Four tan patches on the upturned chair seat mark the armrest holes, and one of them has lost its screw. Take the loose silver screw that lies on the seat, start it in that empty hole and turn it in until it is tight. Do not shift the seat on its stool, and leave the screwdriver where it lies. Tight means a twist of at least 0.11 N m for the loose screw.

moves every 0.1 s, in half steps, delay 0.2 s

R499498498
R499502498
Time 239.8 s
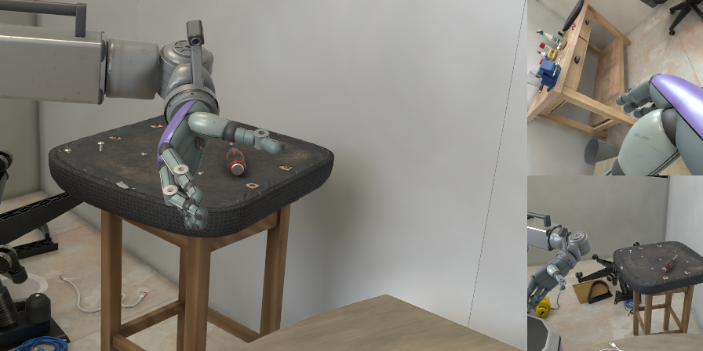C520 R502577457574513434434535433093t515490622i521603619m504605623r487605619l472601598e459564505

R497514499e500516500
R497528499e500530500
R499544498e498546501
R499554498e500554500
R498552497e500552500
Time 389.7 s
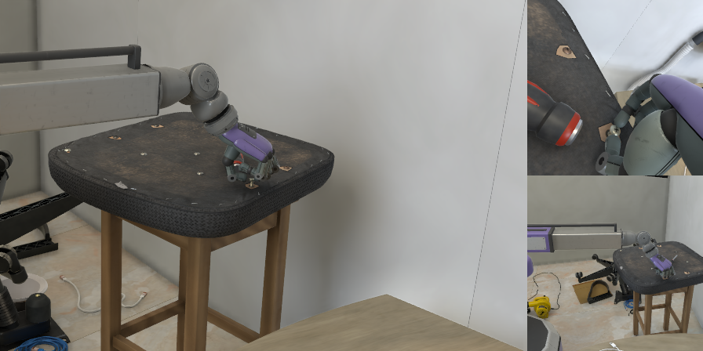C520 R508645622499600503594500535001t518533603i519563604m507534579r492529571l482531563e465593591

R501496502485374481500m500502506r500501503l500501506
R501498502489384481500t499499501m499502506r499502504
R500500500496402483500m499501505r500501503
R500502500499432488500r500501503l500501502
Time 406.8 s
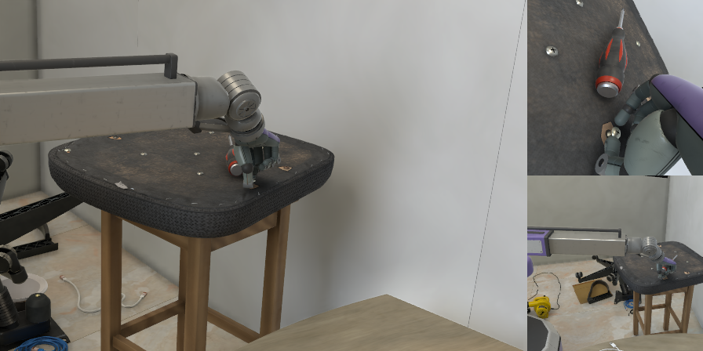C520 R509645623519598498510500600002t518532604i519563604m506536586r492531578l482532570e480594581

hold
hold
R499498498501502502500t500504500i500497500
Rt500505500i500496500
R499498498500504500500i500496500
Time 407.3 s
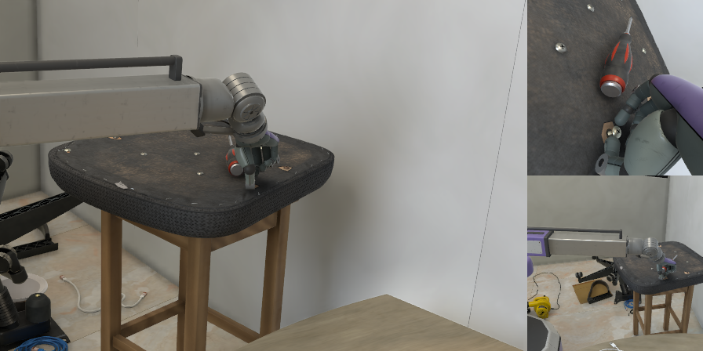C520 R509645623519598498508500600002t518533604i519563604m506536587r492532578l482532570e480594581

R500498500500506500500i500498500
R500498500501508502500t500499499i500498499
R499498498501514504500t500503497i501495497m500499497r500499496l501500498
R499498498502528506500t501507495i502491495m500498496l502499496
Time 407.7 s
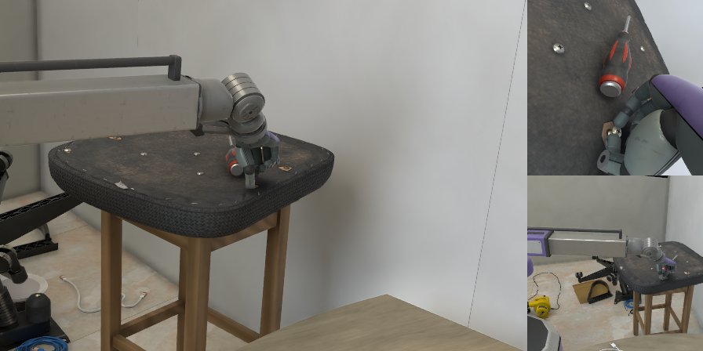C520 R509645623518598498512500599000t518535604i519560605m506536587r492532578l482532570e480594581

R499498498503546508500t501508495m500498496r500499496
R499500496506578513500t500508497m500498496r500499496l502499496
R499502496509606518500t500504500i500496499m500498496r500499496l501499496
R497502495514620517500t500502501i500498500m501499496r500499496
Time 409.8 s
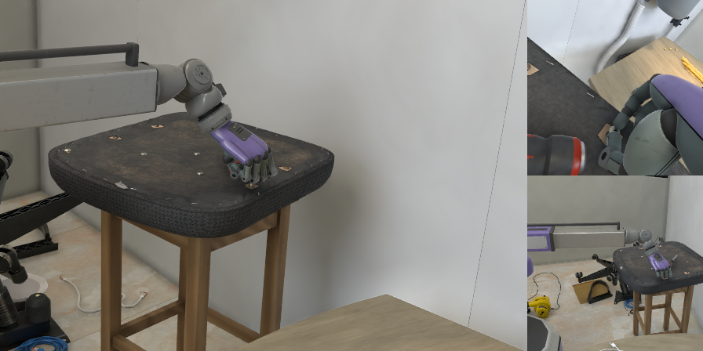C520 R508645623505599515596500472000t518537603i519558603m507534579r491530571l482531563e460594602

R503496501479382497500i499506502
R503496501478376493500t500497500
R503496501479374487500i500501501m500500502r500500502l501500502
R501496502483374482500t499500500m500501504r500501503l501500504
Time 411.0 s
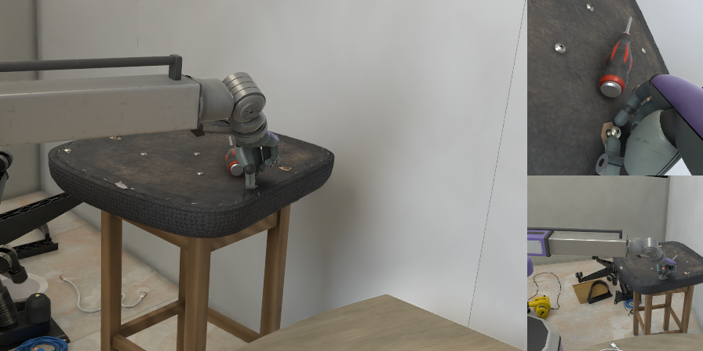C520 R509645623519598498508500600002t518532604i519563604m506536586r492531578l482532570e480594581

Rt500503500i500497500
R499498498500502500500t500505500i500496499
R499498498501504502500i500495499
R499498498501506502500i500498500
R499498498501510502500t500499499i500499499
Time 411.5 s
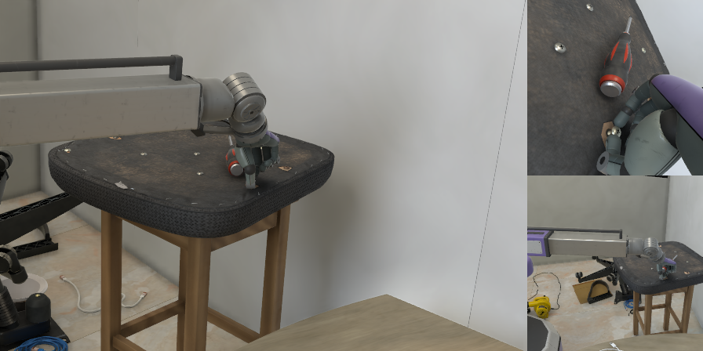C520 R509645623518598498509500600000t517536604i519560604m506536587r492532578l482532570e480594581

R499500498501514502500t501502497i501495497m500499497r500499497l501500498
R499500498501528504500t501506496i502492495m500498496r500499496l502499496
R499500498501546509500t501508496i502492495m500498496r500499496
R501500497504578514500t500505498i501495498m500498496r500499496l502499496
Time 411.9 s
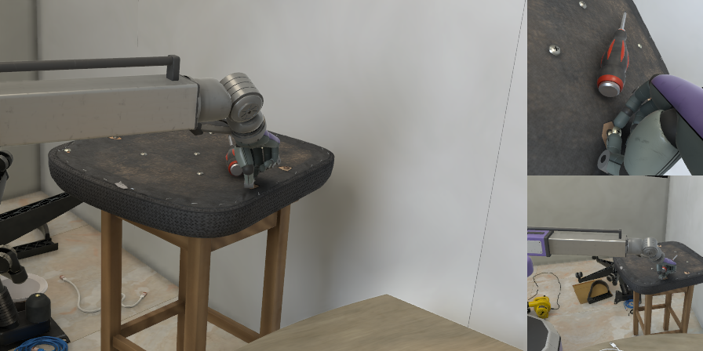C520 R509645623516599497519500598000t518537602i519558603m506535584r492531576l482532568e479594582

R499502496509606518500t500502500i500498500m500498496r500499496l501499496
R499502496516622516500m500499496r500499496l501500498
R498502494519626514500r500500496l500501499
R497504495523628509500
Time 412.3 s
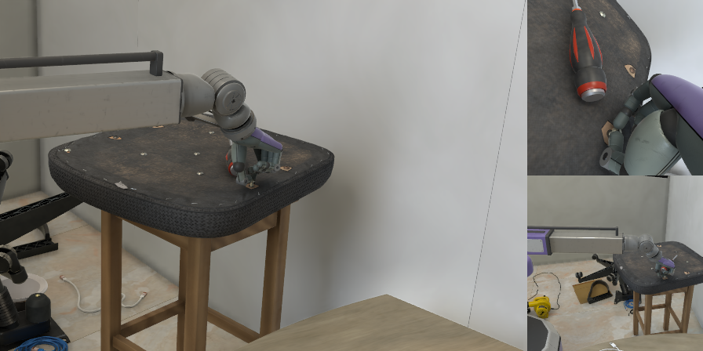C520 R508645623502600497573500568000t517539602i520557602m506533580r492530572l483530563e470593587

R497504495525628505500
R497504495524628501500
R495504496522620497500m500501500r499500500l501500502
R498504497514582496500
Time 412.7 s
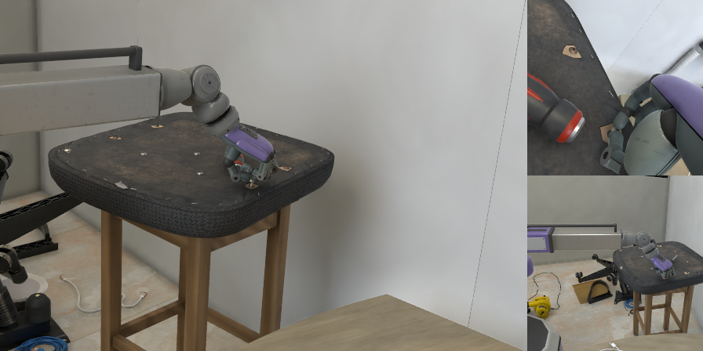C520 R508645623501599513600500490000t518539602i520557602m506533579r492530570l483531563e461594598

hold
hold
R499504496500502500500
hold
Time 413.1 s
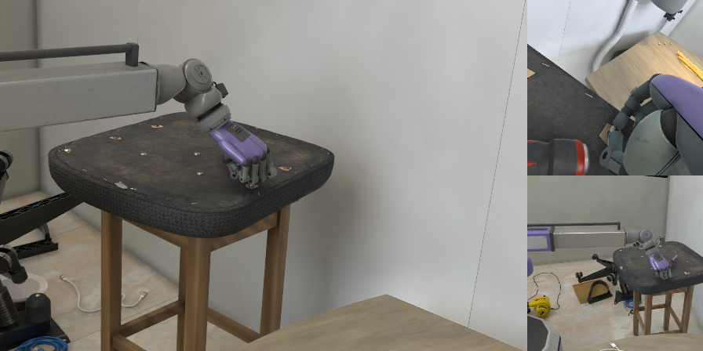C520 R508645623509598517590500456000t518538603i520557602m506534579r491530572l483531564e459595605

hold
hold
R499500496498496501500t500501500i500499500r500500499l500500501
R499498496498492501500t501500500i501500500r500500499l501500500
R501498497498486501500t500499500i500501500r499500500l501500500
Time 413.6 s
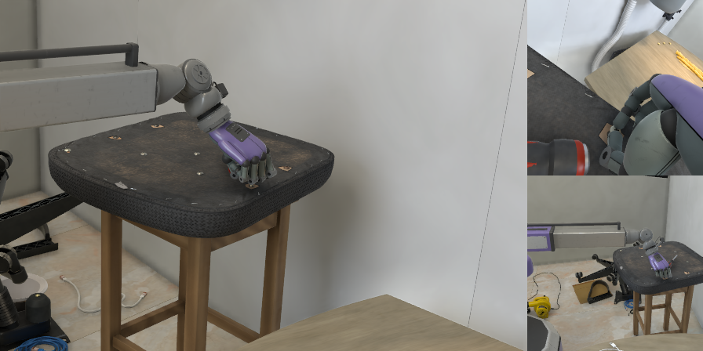C520 R508645623509598517590499456000t518538603i520557602m506534579r491530572l482531564e459595605

R501496497497476502500r499500500l501500500
R501496497491450504500t499498500i499501500r500500499
R501496497485424503500i499502500r500500499
R502496499481398501500t500496501i500505501
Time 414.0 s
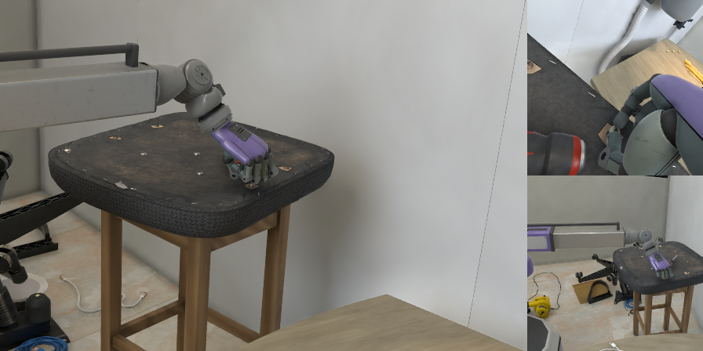C520 R508645623504599515596500473000t518537603i520558602m506534579r491530572l482531563e460594601

R503496501479382497500t500497500i500504501
R504496499478376493500t500497500m500500502r500500501l500500502
R503496501479374487500i499501501m500501505r500501503
R501498502483374482500m500502506l500501502
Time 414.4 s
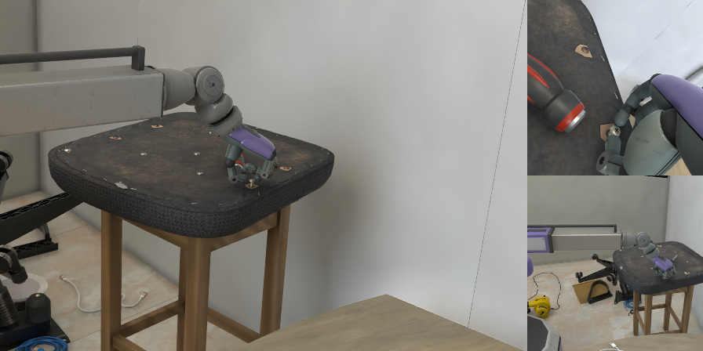C520 R508645622500600499584500554000t518533603i519563603m506534580r491530573l482530564e466593590

R501498502488376482500t500499501m500501503r500501503l500501502
R501500502493392483500m500501503l500501502
R500500500497416485500m500501503r500500502l500501502
R498500501499450491500r500500502l500501505
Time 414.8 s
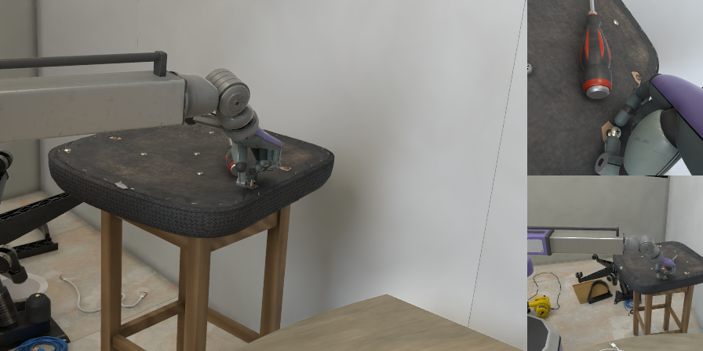C520 R509645623514599495530501595002t518532604i518563604m506535584r491531576l482531566e477593583

R499498498501480497500i500500501l500501504
Rl500501502
Rl500500501
hold
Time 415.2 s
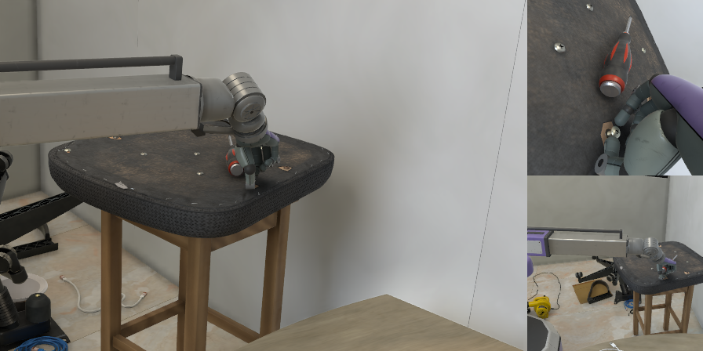C520 R509645623519598498508500600003t518532604i518563605m506536587r491531578l482532570e481594581

Rt499504500i500496499
Rt499505500i500495499
R497498499500502500500i501495499
R499500498500504500500t500503500i500500499
R499500498501508502500t500499499i500498499
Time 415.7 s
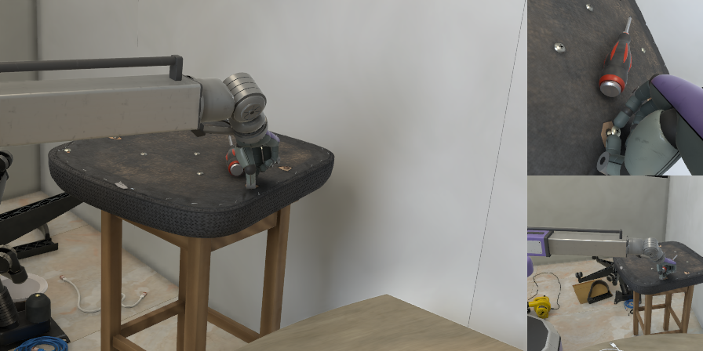C520 R509645623519598498509500600000t517535604i519560605m506536587r491531578l482532570e480594581

R499500498501512502500t501503497i501494497m500499497r500499497l501500498
R499498498501520504500t501506496i502490495m500498496r500499496l502499496
R499498498502534506500t501507496i502491495m500498496r500499496
R499500496503560512500t501507498i501493497m500498496r500499496l502499496
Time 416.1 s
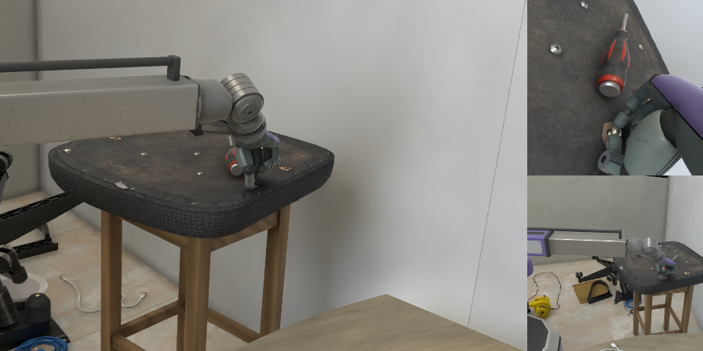C520 R509645623517599497517500599000t517536603i519558603m506535584r491531576l482532568e479594582

R499502496508592516500t501503500i501496499m500498496r500499496l501499496
R499502496512616518500t501502500i500497499m500499496r500499496
R498504494517624515500r500499496l500501499
R497504495521626513500r500500497l500501501
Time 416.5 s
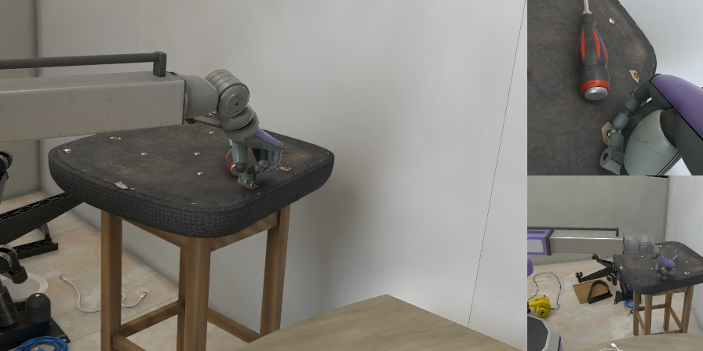C520 R509645623504600496566500575000t517538602i520557603m507533580r492529572l483530563e471593586

R497504495523628509500
R497504495524628503500
R495504496524626496500
R495504496518602495500
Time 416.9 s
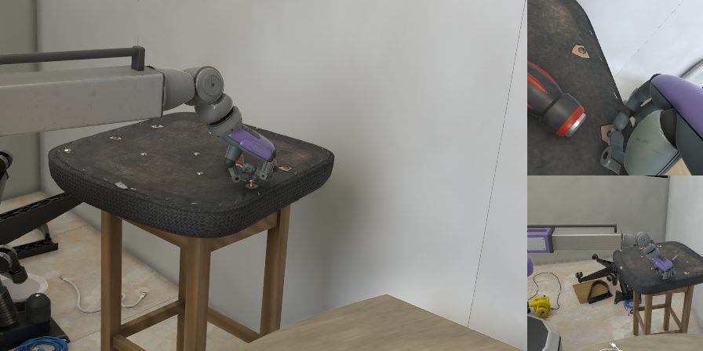C520 R508645623500599511600500500000t517539603i519557602m507533578r492529571l483531563e462594596

R498504497509558496500
hold
hold
hold
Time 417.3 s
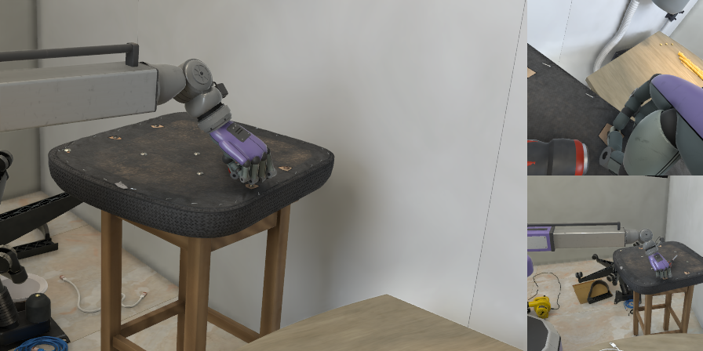C520 R508645623509598517590500456000t518538603i519557603m507533578r492529571l483531563e459595605

R499502496498498501500t500501499i501498499r500500499l500500501
R499498496498494501500t500500501i500499500r500500501l500500499
R499498496498486501500t500499500i500501500r500500499l501500500
R501496497497474502500r500500499l501500500
R501496497491450504500t500498500i500502500r500500499
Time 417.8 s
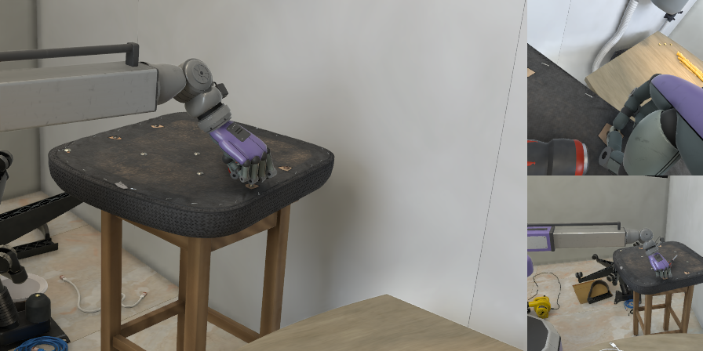C520 R508645623508598517591500458000t518538603i519557603m507533578r492529571l483531562e459595604

R502496499485424503500
R502496499481398501500t500495501i499505501
R502496499479382497500t500496500i499504501
R502496499478376493500t499497500m500500501r500500501l500500502
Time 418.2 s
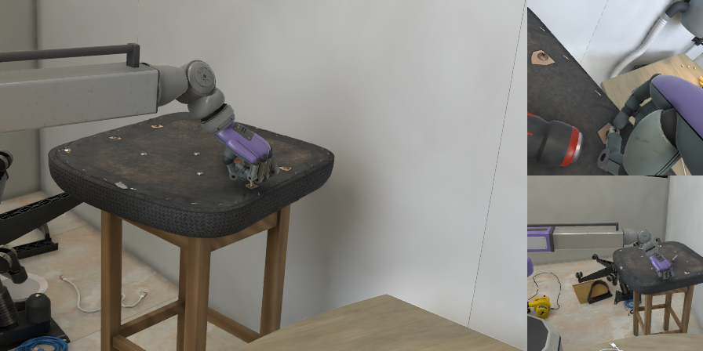C520 R508645623500599510600500495000t518536603i519559603m507533578r492529571l483531562e462594596

R503496501479372487500m500501503r500501503l499501504
R503496501483374482500l499501504
R501498502489374481500i500501501m500501503r500501503l499501504
R499500503493392483500m500501503r500501503
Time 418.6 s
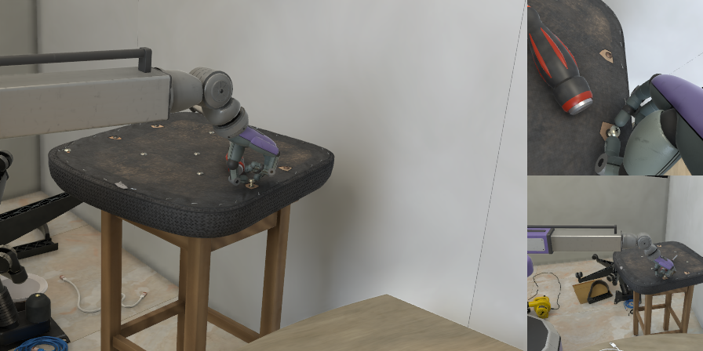C520 R509645622506600494563501578001t518532603i518563604m507534581r492530574l482531565e471593585

R501500502497416485500m500501503l500501502
R500500500499450491500m500501503r499501502l500501504
R499498498m500501503
Rm500501503l500500502
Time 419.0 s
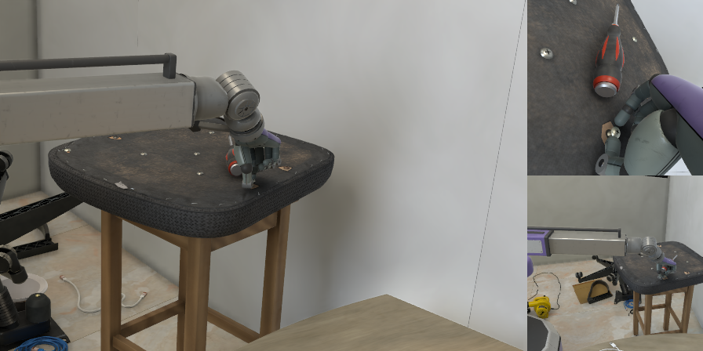C520 R509645623518598497512500599002t518532603i519563605m507535584r492531576l482532568e480594581

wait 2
R499498498t500503501i500497500
R499498498500502500500t500505500i500495499
R499500498500504500500t500504500
R499500498501506502500t500503500i500499500
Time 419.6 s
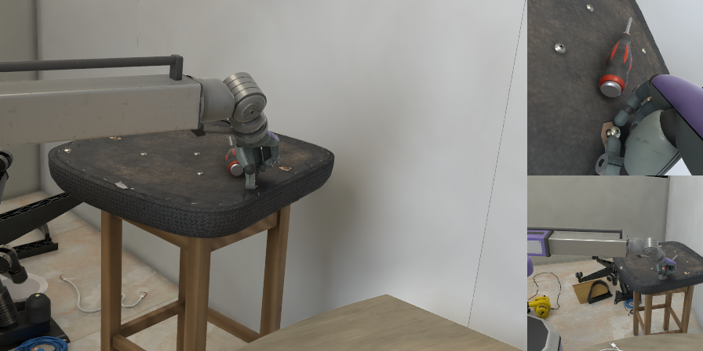C520 R509645623519598498508500600000t518533604i519562605m507536587r491532578l481532570e481594581

R499498498501510502500t500499499i500498499
R499498498501514502500t501502498i501495497m500500497r501499497l501500498
R499498498501528504500t501506496i502491495m500498496r501499496l502499496
R499500498503546508500t501507496m500498496r500499496
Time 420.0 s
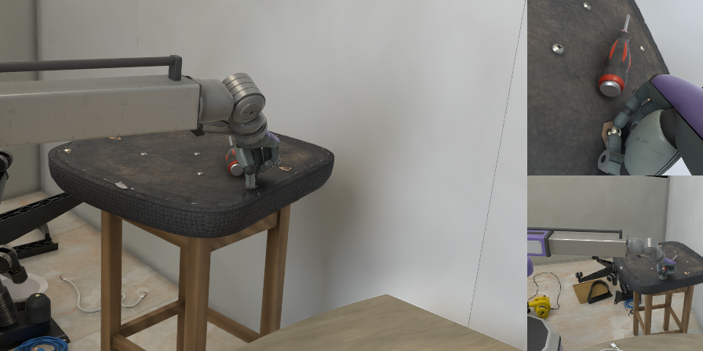C520 R509645623517598498514500599000t518535603i519559604m507536586r491532578l482532570e479594581

R498500497507578514500t500505498i501495498m500498496r500499496l502499496
R499502496511606519500t500502500i500497499m500498496r500499496l501499496
R499502496515622519500m500499496r500499496l501500497
R498504494519626514500m500500498r500499496l500500499
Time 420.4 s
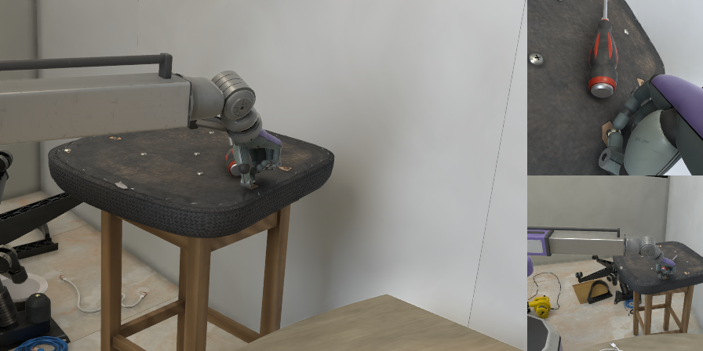C520 R509645623509600495550500587000t517538602i520557602m507534582r492530574l483531565e472594585

R497504495521626510500
R497504495523628506500
R495504496524628501500r500500499l500501502
R495504496521620496500
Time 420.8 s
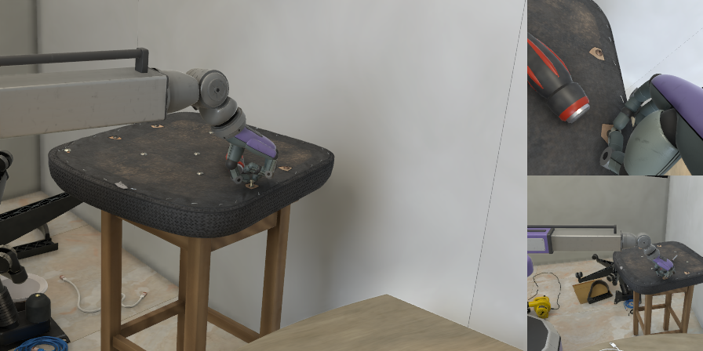C520 R508645623498600506598500522000t517538602i519557602m507533579r492529570l483531562e463594595

R496504498514580496500
R498504497505536497500
hold
hold
